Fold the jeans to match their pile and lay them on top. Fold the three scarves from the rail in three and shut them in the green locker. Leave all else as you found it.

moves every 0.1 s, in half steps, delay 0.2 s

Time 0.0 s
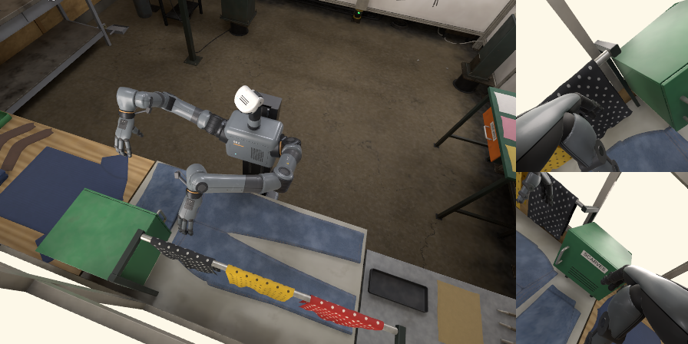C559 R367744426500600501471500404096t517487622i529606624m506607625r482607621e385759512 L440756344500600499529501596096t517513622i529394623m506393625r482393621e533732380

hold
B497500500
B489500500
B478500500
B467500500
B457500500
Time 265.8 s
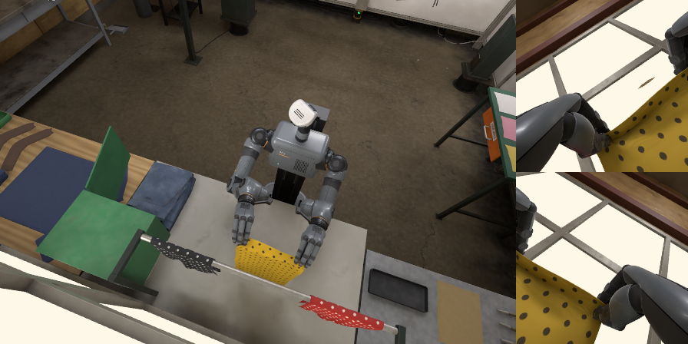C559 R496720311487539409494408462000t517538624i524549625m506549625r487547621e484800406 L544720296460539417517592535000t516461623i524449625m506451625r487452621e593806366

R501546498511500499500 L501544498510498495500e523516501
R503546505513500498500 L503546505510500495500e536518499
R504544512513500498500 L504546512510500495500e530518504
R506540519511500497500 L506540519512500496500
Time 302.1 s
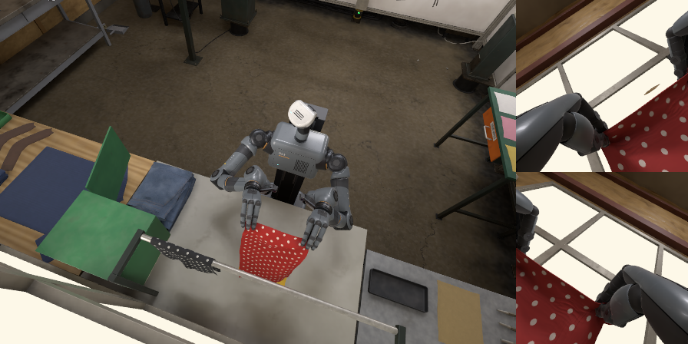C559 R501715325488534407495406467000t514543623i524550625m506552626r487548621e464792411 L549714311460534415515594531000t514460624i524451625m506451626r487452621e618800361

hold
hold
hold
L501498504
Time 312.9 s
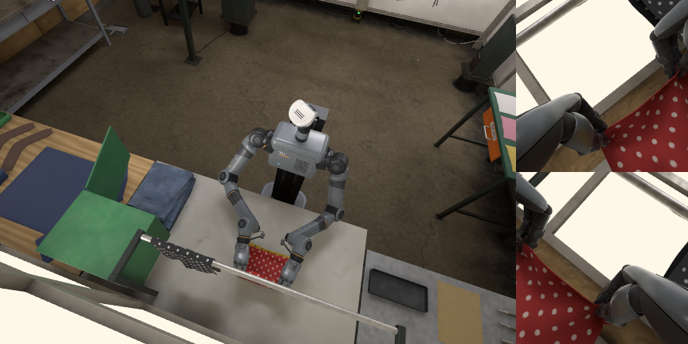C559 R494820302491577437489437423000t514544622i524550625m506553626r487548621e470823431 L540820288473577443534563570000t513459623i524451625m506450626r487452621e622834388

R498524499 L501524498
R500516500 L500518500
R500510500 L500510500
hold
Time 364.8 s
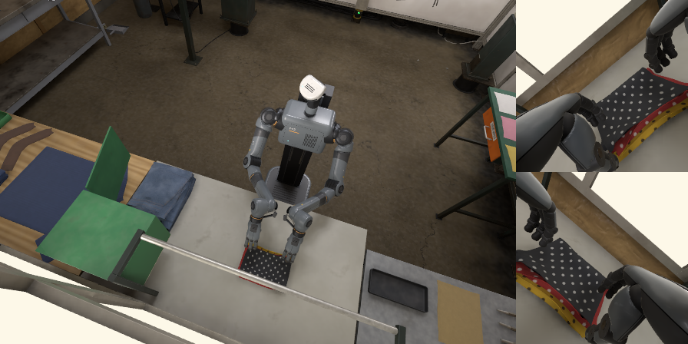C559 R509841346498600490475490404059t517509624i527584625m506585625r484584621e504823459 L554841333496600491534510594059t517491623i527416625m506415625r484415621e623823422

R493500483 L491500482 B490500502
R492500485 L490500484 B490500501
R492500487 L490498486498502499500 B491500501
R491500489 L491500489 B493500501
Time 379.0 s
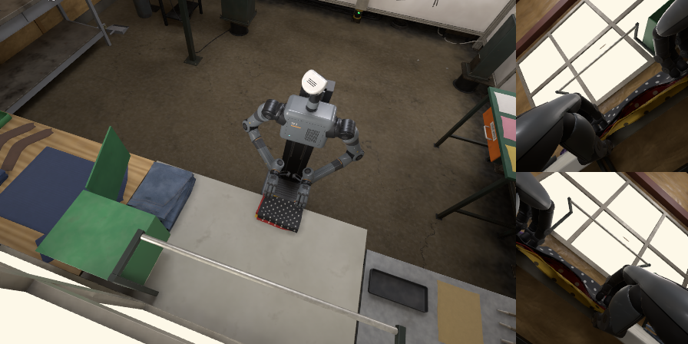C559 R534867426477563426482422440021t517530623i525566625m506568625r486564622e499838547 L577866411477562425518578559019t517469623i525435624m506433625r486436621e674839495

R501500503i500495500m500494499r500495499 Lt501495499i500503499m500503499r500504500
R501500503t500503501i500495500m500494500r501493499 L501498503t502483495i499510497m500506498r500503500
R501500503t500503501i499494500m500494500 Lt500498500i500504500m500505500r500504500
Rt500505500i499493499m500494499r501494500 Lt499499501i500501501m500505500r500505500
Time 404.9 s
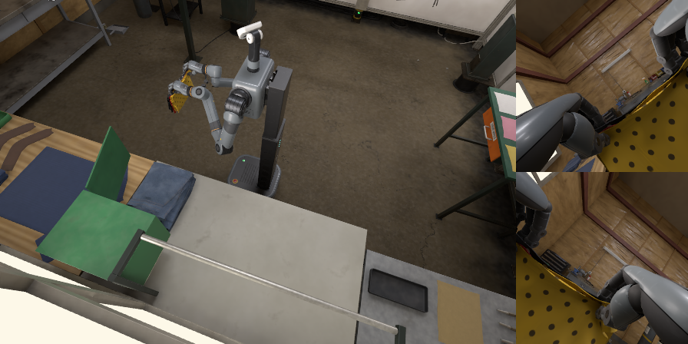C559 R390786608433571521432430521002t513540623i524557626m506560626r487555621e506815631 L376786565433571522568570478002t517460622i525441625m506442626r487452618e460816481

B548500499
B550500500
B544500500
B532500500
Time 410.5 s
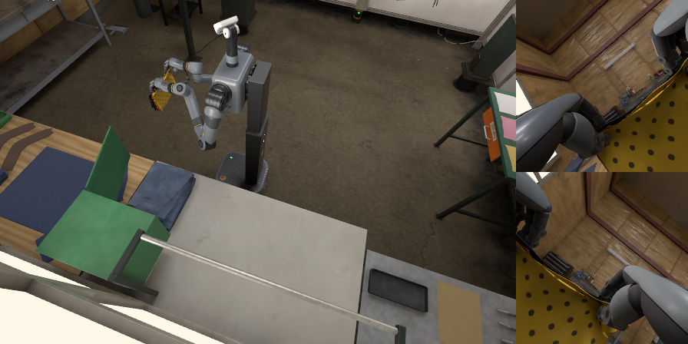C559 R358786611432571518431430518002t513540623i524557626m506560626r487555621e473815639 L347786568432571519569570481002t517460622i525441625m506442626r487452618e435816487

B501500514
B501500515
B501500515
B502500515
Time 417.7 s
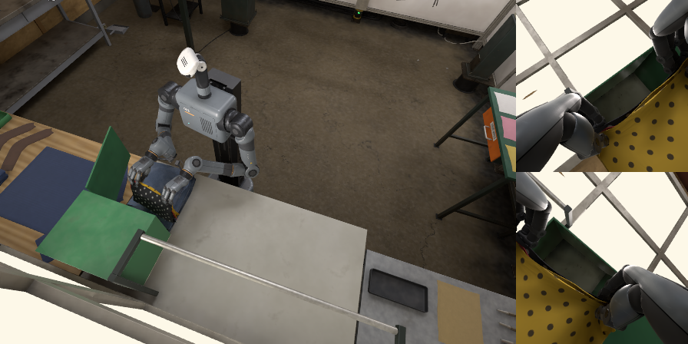C559 R362787397467572439466430437002t514540623i524557626m506560626r487555621e362815516 L402787375466572439534570563001t515460622i524442625m506442626r487452618e501816443

hold
hold
hold
hold
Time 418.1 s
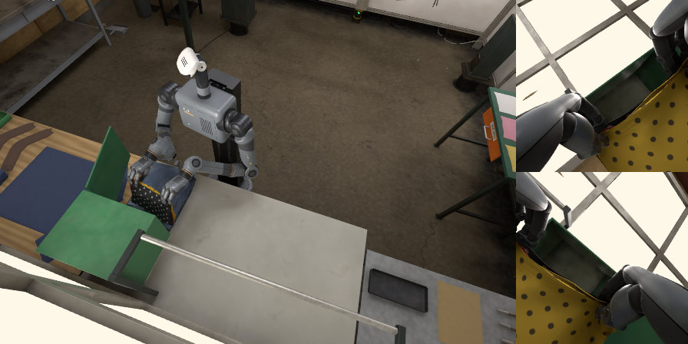C559 R362786398467571438466430438002t514540623i524557626m506560626r487555621e362815515 L402786376466571438534570562001t515460622i524442625m506442626r487452618e500816442

hold
hold
hold
hold
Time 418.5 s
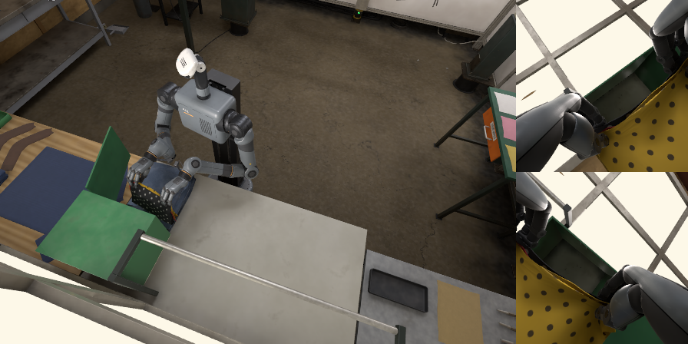C559 R362786397467571438466430437002t514540623i524557626m506560626r487555621e362815515 L402787375466571439534570563001t515460622i524442625m506442626r487452618e500816442

hold
hold
hold
hold
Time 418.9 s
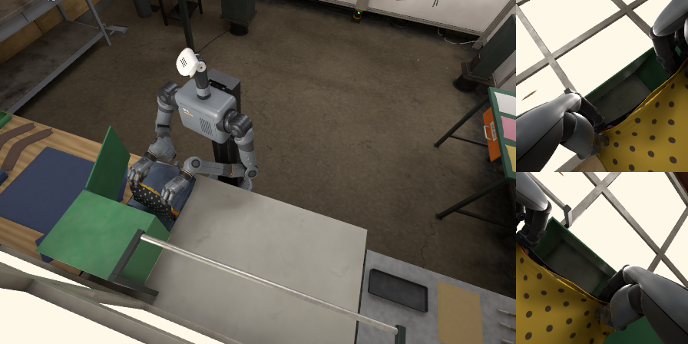C559 R362786397467571438466430437002t514540623i524557626m506560626r487555621e362815515 L402787375466571439534570563001t515460622i524442625m506442626r487452618e500816442

hold
hold
hold
hold
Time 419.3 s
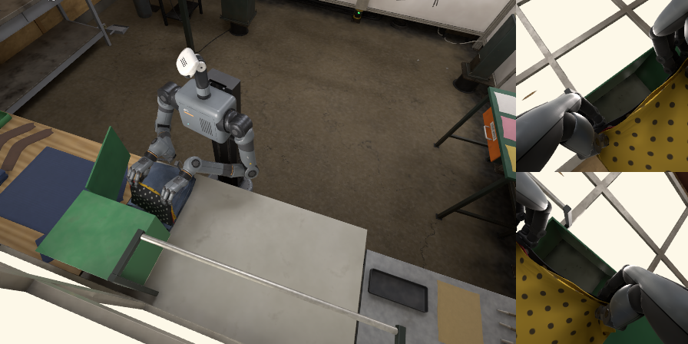C559 R362786397467571438466430437002t514540623i524557626m506560626r487555621e362815515 L402786375466571439534570563001t515460622i524442625m506442626r487452618e500816442

hold
hold
hold
hold
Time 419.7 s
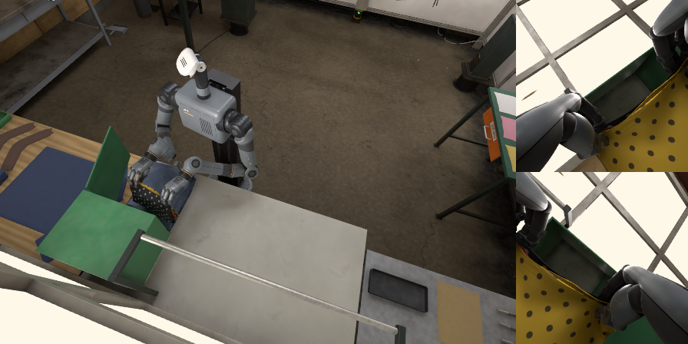C559 R362786397467571438466430437002t514540623i524557626m506560626r487555621e362815515 L402786375466571439534570563001t515460622i524442625m506442626r487452618e500816442

hold
hold
hold
R494500498497498501500 L496500501497498501500
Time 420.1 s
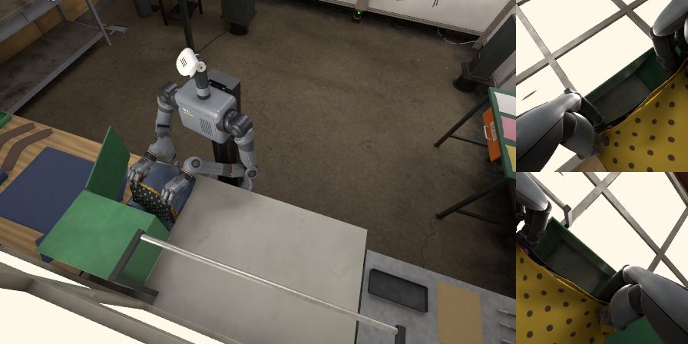C559 R362786397467571438466430437002t514540623i524557626m506560626r487555621e362815515 L402787375466571439534570563001t515460622i524442625m506442626r487452618e500816442

R489500496495496503500 L491500501495496503500
R483500494492496504500 L485500501492494504500
R477500492490494505500 L482500503491494503500
R475500492488492504500 L480500502488494504500
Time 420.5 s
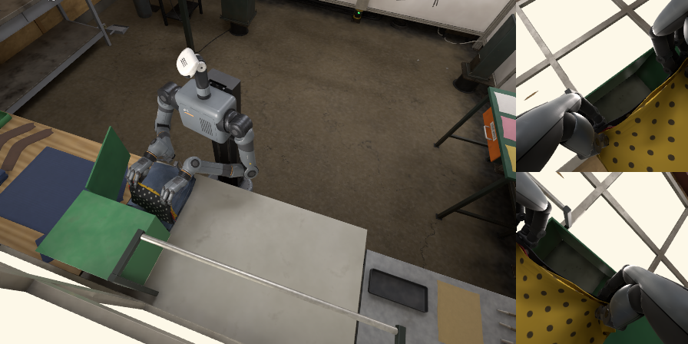C559 R361786396467570437468428438002t514540623i524557626m506560626r487555621e361814516 L401787375466570437533572562001t515460622i524442625m506442626r487452618e499816443

R475500492488492504500 L480500502488492504500
R477502492488494504500 L482500503490492505500
R477500492488494504500 L482500503490492505500
R476500490488492504500 L481500500488492504500
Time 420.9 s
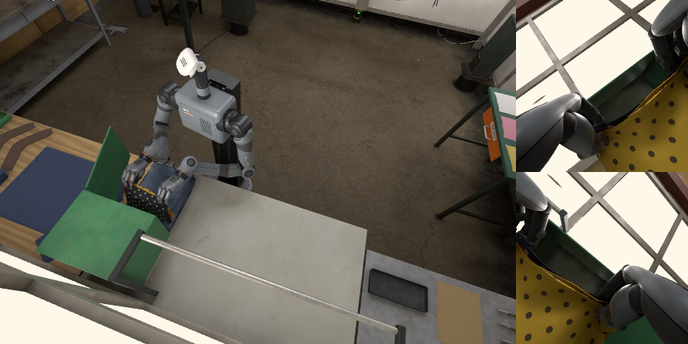C559 R356786394468563430473423443002t514540623i524557626m506560626r487555621e358813521 L397786375468563429527577557001t515460622i524442625m506441626r487452618e495817444

R476500490488492504500 L481500500488494504500
R475502492488494504500 L480500502488494504500
R477502492490494505500t508537479 L480500502490492505500
R480500491490494505500 L482500503490494505500
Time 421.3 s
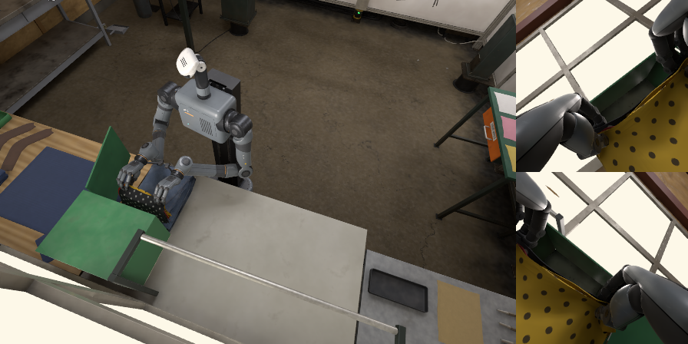C559 R350786392470556423479417448002t514540623i524557626m506560626r487555621e358813523 L393786375470556423521583552001t515459622i524442625m506441626r487452619e492817444

R483500494491494503500 L487500502491496503500m500516492
R487500496495496503500 L492500499493496502500
R491500497495496503500 L494500500
L496500501499498502500
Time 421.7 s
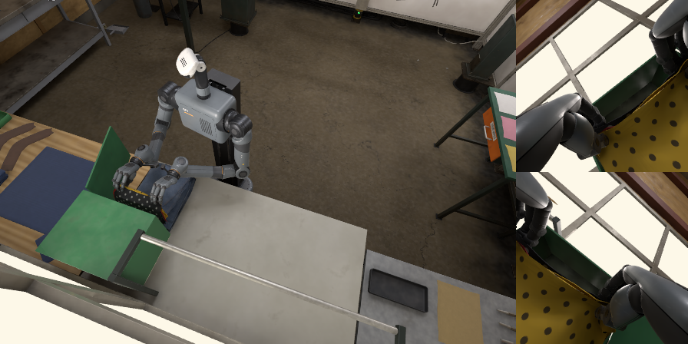C559 R346786390472549417484413454002t515540623i524558626m506560626r487555621e361814524 L389786376472549417516587546001t515459622i524442625m506441626r487452619e488817443

hold
hold
L502500501
hold
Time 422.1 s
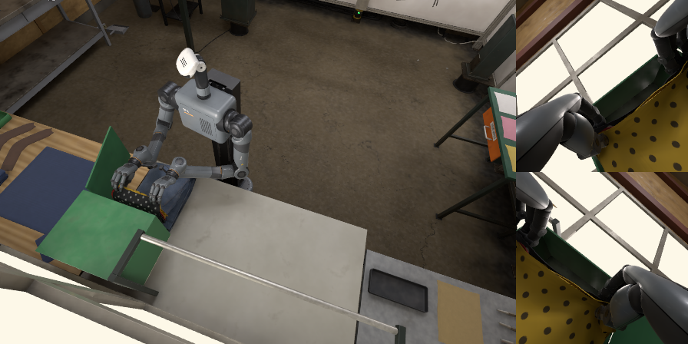C559 R345786390473547416486412455002t515540623i524558626m506560626r487555621e363815524 L388786375473547416514588545001t515459622i524442625m506441626r487452619e487817443

hold
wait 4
R501498498
R499498491e490496492 L498500493
R495500484 L495500484
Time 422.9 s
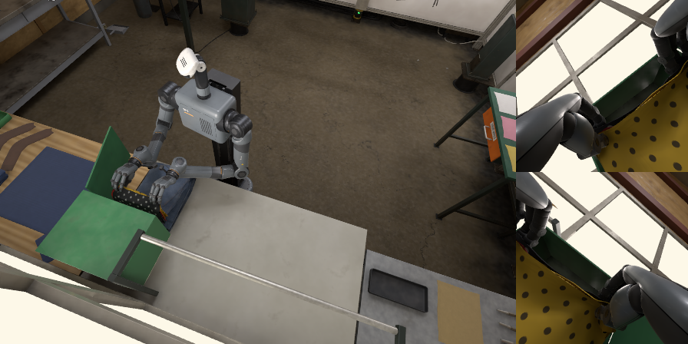C559 R345786390473547416485412455002t515540623i524558626m506560626r487555621e363815524 L388786376473547416514588545001t515459622i524442625m506441626r487452619e487817443

R492502474 L490500472
R490500467 L490500465
R489500463 L489500463
R489500463 L488500465
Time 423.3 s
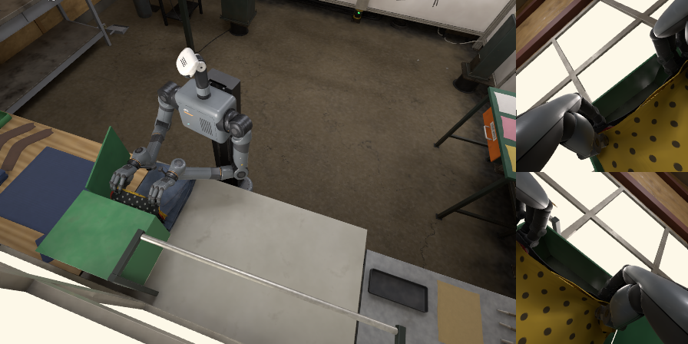C559 R344786386473547416486412455002t515540623i524558626m506560626r487555621e361814520 L387786372473547416514588545001t515459622i524442625m506441626r487452619e485816441

R488498465 L488500465
R488498465 L488498465
R488500465 L488500465
R490500465 L488500465
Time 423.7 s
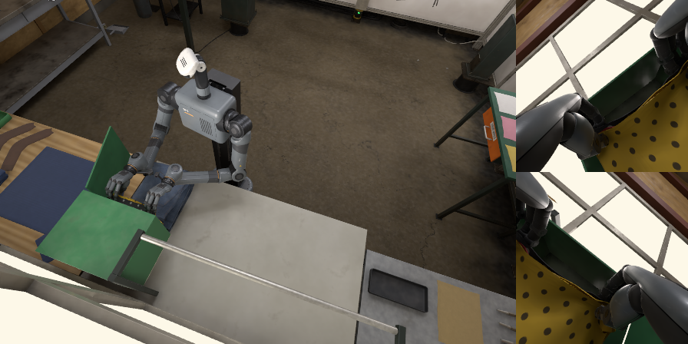C559 R341786379473547416485412455002t515540623i524558626m506560626r487555621e361814512 L384786365473547416514588545001t515459622i524442625m506441626r487452619e482815437

R491498463e493494464 L491500463
R488500465e493492464 L491500463
R488500465e501494465 L488500465
R488500465e508494463 L488498465
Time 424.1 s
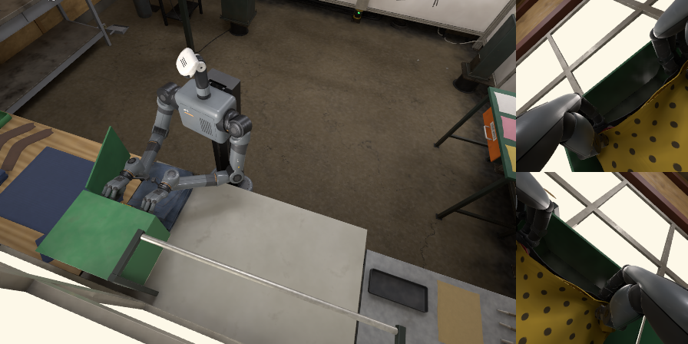C559 R339786371473547416485412455002t515540623i524558626m506560626r487555621e360813504 L382786357473547416514588545001t515459622i524442625m506441626r487452619e479813433

R491498463e510494463 L488498465498500499500
R490498465e513492462 L488500465
R490500465e514492463 L488500465
R488500465e518492459 L490500465
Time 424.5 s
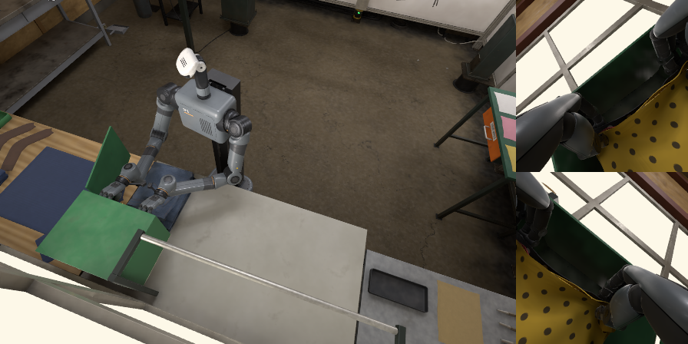C559 R336786361473547416485412456002t515540623i524558626m506560626r487555621e361812496 L379786347473547416514588545001t515459622i524442625m506441626r487452619e476811428

R489498463e523492457 L490500465
R488498465e529492457 L488500465
R491498470e532492460 L489500469
R494500475e533492464 L494498475
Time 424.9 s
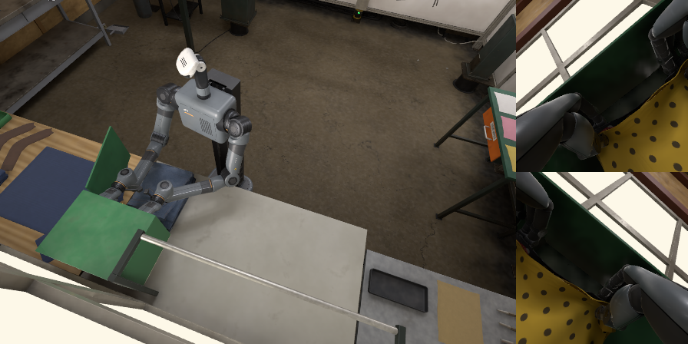C559 R333786353473547416485412456002t515540623i524558626m506560626r487555621e365810487 L376786339473547416514588544001t515459622i524442625m506441626r487452619e473807424

R496500482e530492472 L496498482
R497500489e526492479 L496500488
R499498496499500502500e516494490 L498498493
R501498498e505496497
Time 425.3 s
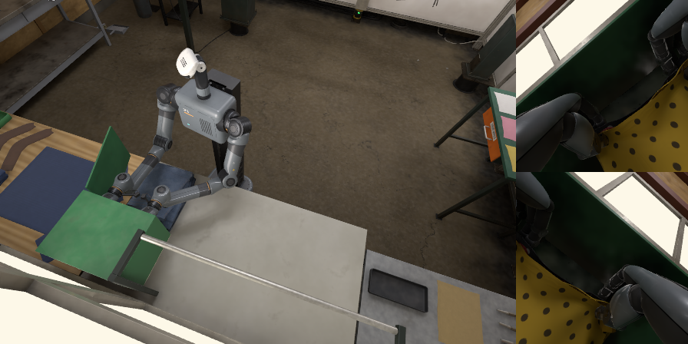C559 R331787347473547416485412455002t515540623i524558626m506560626r487555621e372808479 L374786333473547416514588544001t515459622i524442625m506441626r487452619e471805420

hold
hold
R499500502500500500500
hold
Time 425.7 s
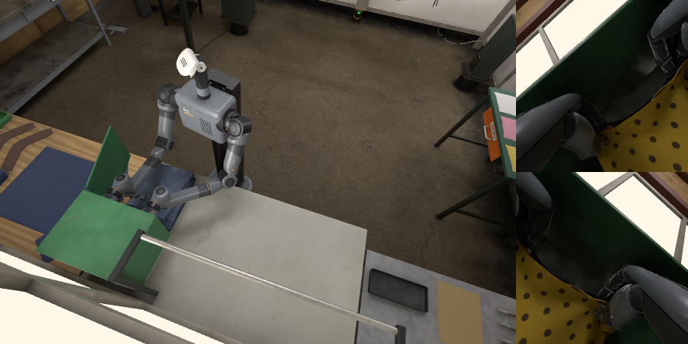C559 R331786346472547416486412455002t515540623i524558626m506560626r487555621e373808477 L374786332473547416514588544001t515459622i524442625m506441626r487452619e470804420

hold
L501500503
hold
L499498502
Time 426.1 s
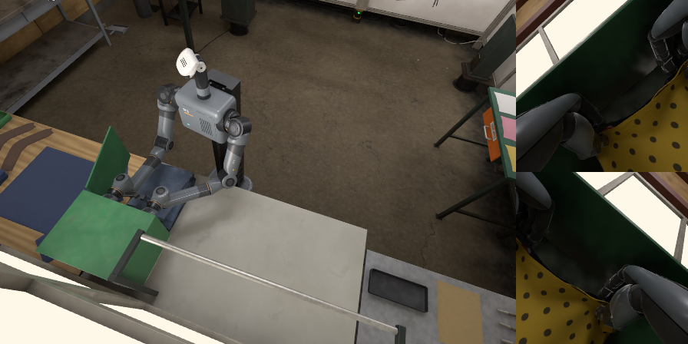C559 R331787346473547416486412455002t515540623i524558626m506560626r487555621e373808477 L374786332473547416514588544001t515459622i524442625m506441626r487452619e470804420

hold
hold
hold
hold
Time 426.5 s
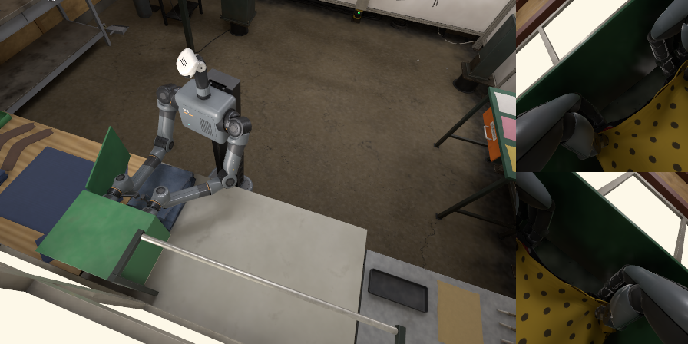C559 R331787346473547416486412455002t515540623i524558626m506560626r487555621e373808477 L374786332473547416514588544001t515459622i524442625m506441626r487452619e470804420

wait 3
Re507500498
Re511500497
Re513500498
R499498502e514500496
Re516502497
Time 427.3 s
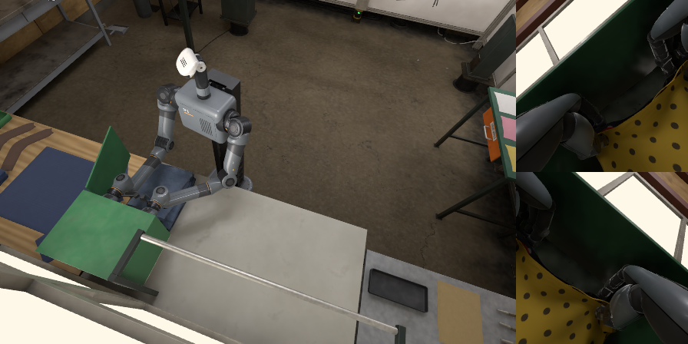C559 R331786346472547416486412455002t515540623i524558626m506560626r487555621e374808477 L374786332473547416514588544001t515459622i524442625m506441626r487452619e470804420

hold
Re518500497
Re522500497
Re521500499
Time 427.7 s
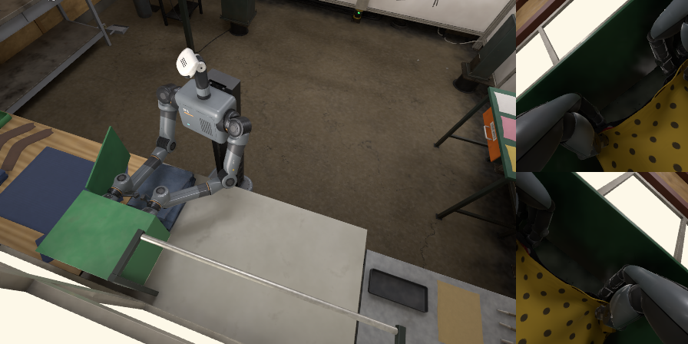C559 R331786346472547416486412455002t515540623i524558626m506560626r487555621e377808476 L374786333473547416514588544001t515459622i524442625m506441626r487452619e470805420

Re524500497
Re534498494
Re540498492
R500496500497500501500e540496494 L500498500498500499500
R499496502495500503500e538496494 L500496500496500501500
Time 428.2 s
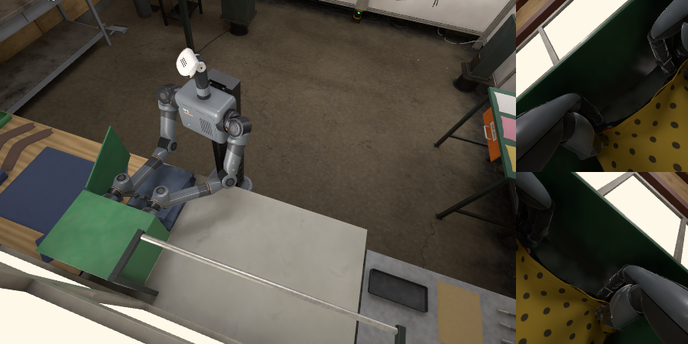C559 R331786346472547416486412455002t515540623i524558626m506560626r487555621e379807475 L374786332473547416514588544001t515459622i524442625m506441626r487452619e470804420

R502496501493500502500e515502505 L502496501493502502500
R497496501493500502500e503504509 L499496502492502504500
R497494501491500503500e504504506 L497496503492500504500
R497494501491500503500 L497496501491500503500
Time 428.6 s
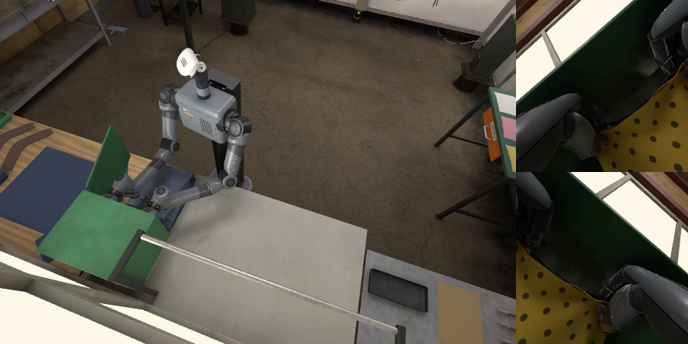C559 R331786346472543414487410459002t515540623i524558626m506560626r487555621e383807474 L374786332472543414514590541001t515459622i524442625m506441626r487452619e471804419

R502496501492500504500e507502504 L497496501491500501500
R499494502492502504500 L500494500491500501500
R502496501493500502500 L500494500491500503500
R497496501491500501500 L497494501492500504500
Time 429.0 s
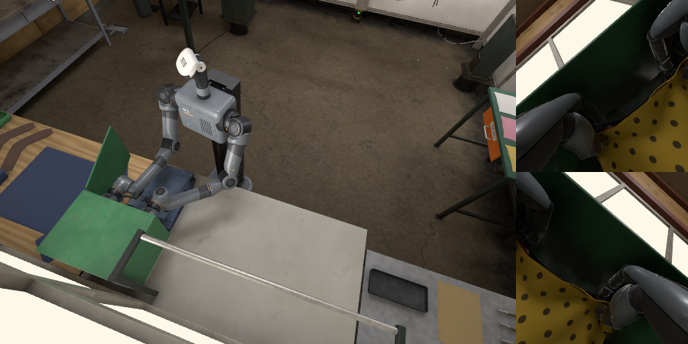C559 R330784346471537412489407465002t515540623i524558626m506560626r487555621e383807474 L373784333471537412512593535001t515459622i524442625m506441626r487452619e471803418

R497494501491500503500e497500501 L497494501493500502500
R497496501493500502500 L497496501495500503500
R499496502496500501500 L500498500495500503500
R499498502497500501500
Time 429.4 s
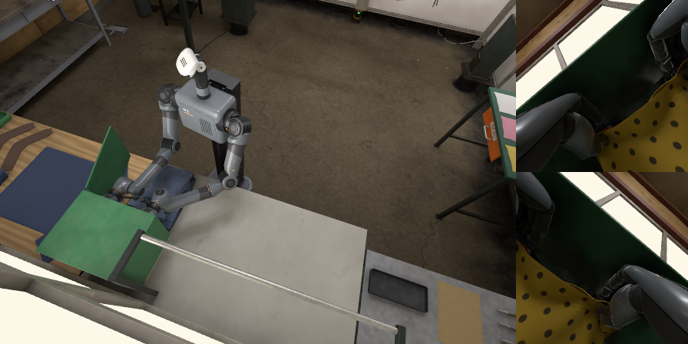C559 R330783346471531409491405471002t515540623i524558626m506560626r487555621e384807474 L373783332471531410510595530001t515459622i524442625m506441626r487452619e472802416

hold
hold
hold
hold
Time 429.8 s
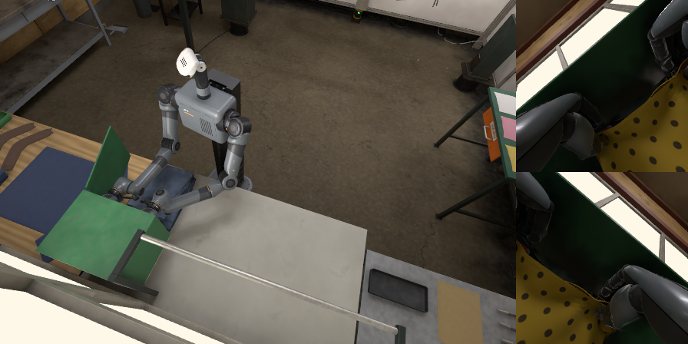C559 R330783347471529409491404472002t515540623i524558626m506560626r487555621e383807474 L373783332470530409509596528001t515459622i524442625m506441626r487452619e472802416

hold
R502498501
hold
R499498502
R499498502
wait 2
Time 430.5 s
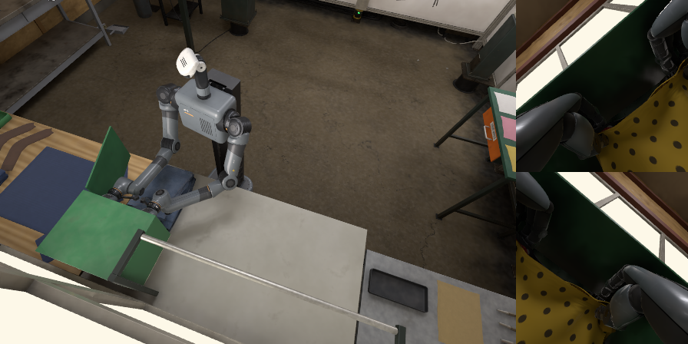C559 R330783347471529409491404472002t515540623i524558626m506560626r487555621e383807475 L373783332470530409509596528001t515459622i524442625m506441626r487452619e472802416

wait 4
R499500496 L497498497
R497500491 L496498492
R495498490 L497498491
R497500491 L497500491
R497498491e491496495 L496498492
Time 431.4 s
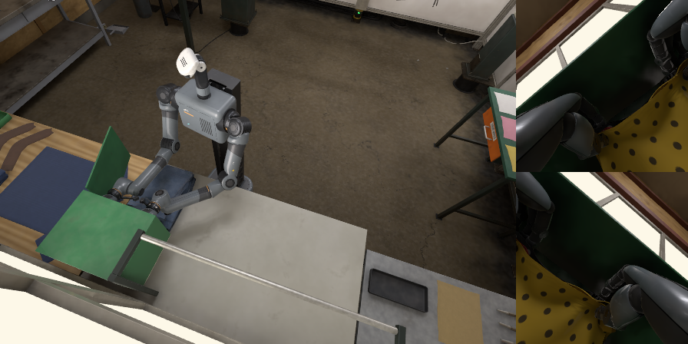C559 R329783346471529409491404472002t515540623i524558626m506560626r487555621e383807474 L372783332470530409509596528001t514459622i524442625m506441626r487452619e471801416

R497498491 L496498492
R496498492 L497498491
R496500492 L495498490
R497500491 L495500490
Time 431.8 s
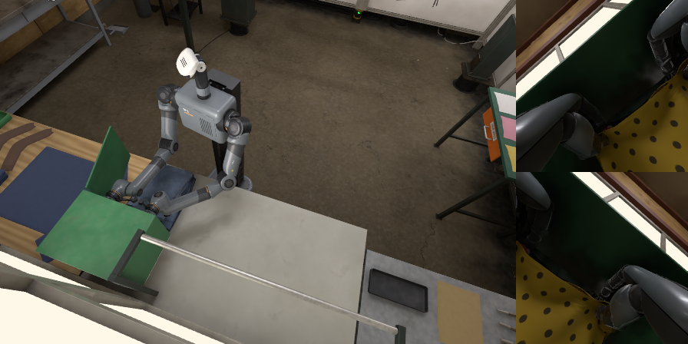C559 R328783343471529409491404472002t515540623i524558626m506560626r487555621e381805472 L371783329471530409509596528001t514459622i524442625m506441626r487452619e470800414

R497498491 L496500492
R497500491 L496498492
R497498491 L497498491
R495498490 L497500491
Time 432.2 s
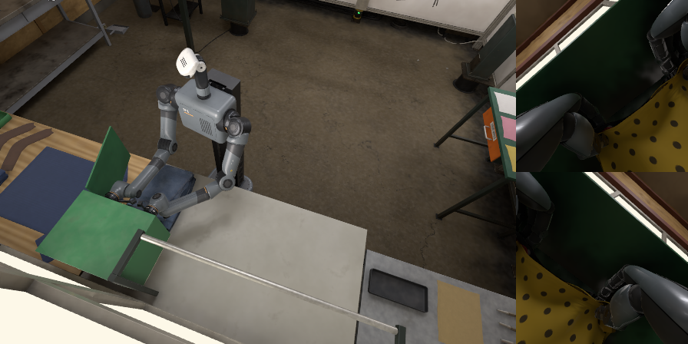C559 R327783341471529409491404472002t515540623i524558626m506560626r487555621e380804470 L370783327470530409509596528001t514459622i524442625m506441626r487452619e468799413

R495500490 L497500491
R497500491 L496500492
R497498491 L496498492
R497498491 L497498491
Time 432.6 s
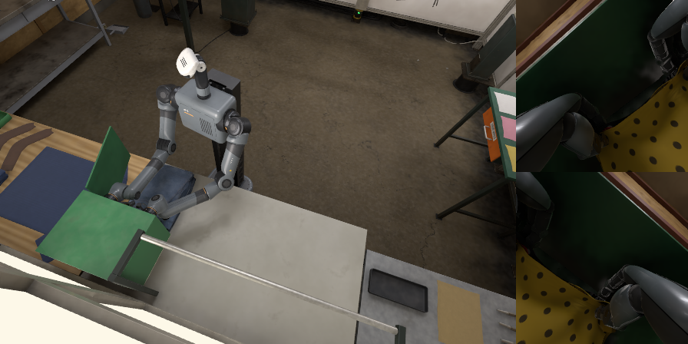C559 R326783339471529409491404472002t515540623i524558626m506560626r487555621e379802468 L370783325471530409509596528001t514459622i524442625m506441626r487452619e467797412

R497500491 L495498490
R497500491 L495500490
R497500491 L497500491
R497498491 L497498491
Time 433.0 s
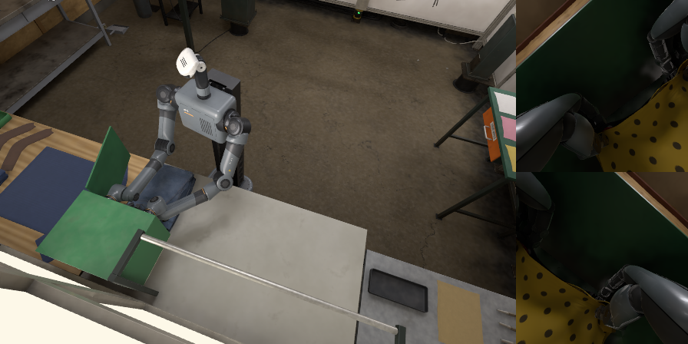C559 R326783336471529409491404472002t515540623i524558626m506560626r487555621e378800466 L369783323470530409509596528001t514459622i524442625m506441626r487452619e466795411

R497498491 L497498491
R497498491 L497500491
hold
R501500503 L501498503
